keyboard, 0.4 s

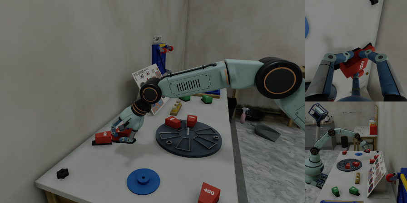R -132 388 614, -52 83 20, -50 -49 72, 38, tips 0 -15 145, 13 8 145, -44 24 148. Base. Camera 499, 0 36 93, 100 0 0

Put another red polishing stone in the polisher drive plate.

> d71 r1 w43 q12 l1 x15
